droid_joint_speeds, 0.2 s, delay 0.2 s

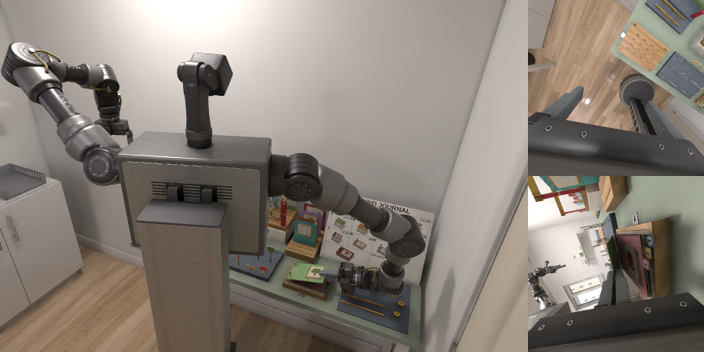R joints 13 63 -91 69 36 61 -41, 288 -391 875, 33 92 -24, -8 -22 -97, 3. L joints -24 133 24 117 -65 31 142, 425 436 1292, 0 0 -100, 0 -100 0, 110. Torso joints 917. Base. Camera -719 -216 1797, 89 6 -45, 8 -100 3

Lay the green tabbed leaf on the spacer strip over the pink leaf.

[0.00, 0.00, 0.00, 0.00, 0.00, 0.00, 0.00, 0.62, 0.00, 0.00, 0.00, 0.00, 0.00, 0.00, 0.00, 0.00, 0.000, 0.000, 0.000, 0.00]
